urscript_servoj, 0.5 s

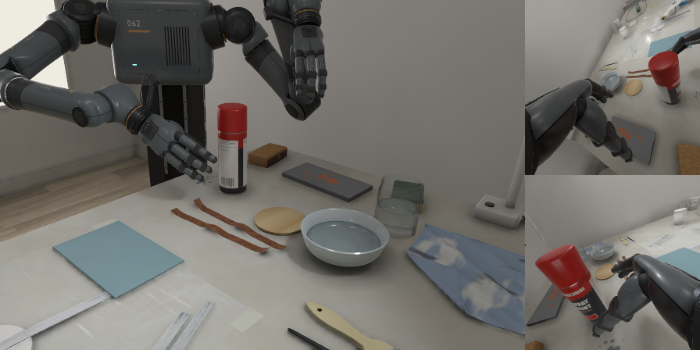R joints 52 42 -60 96 -108 25 -122, 518 132 97, -20 78 -59, 97 26 1, 96, tips 17 -13 122, 29 106 123, 6 107 125, -18 107 121. L joints 9 39 24 143 49 -115 22, 428 356 225, 0 0 -100, -100 0 0, 96, tips 17 13 122, 29 -106 123, 6 -107 125, -18 -107 121. Torso joints 549. Camera 1367 189 413, -91 8 -40, 8 100 2
servoj([0.8993, 0.7397, -1.0558, 1.6671, -1.8823, 0.4439, -2.1334]) # right
rq_move(0) # right
set_thumb([0.017, -0.013, 0.122]) # right
set_index([0.029, 0.106, 0.123]) # right
set_middle([0.006, 0.107, 0.125]) # right
set_ring([-0.018, 0.107, 0.121]) # right
servoj([0.1491, 0.6866, 0.4182, 2.4991, 0.8574, -2.0062, 0.3853]) # left
rq_move(0) # left
set_thumb([0.017, 0.013, 0.122]) # left
set_index([0.029, -0.106, 0.123]) # left
set_middle([0.006, -0.107, 0.125]) # left
set_ring([-0.018, -0.107, 0.121]) # left
set_torso([0.549])

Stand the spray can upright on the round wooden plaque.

servoj([0.8970, 0.7055, -1.0624, 1.6501, -1.9287, 0.4405, -2.1018]) # right
set_thumb([0.017, -0.009, 0.123]) # right
set_index([0.029, 0.102, 0.124]) # right
set_middle([0.006, 0.103, 0.125]) # right
set_ring([-0.018, 0.103, 0.121]) # right
servoj([0.1489, 0.6862, 0.4188, 2.4980, 0.8576, -2.0055, 0.3843]) # left
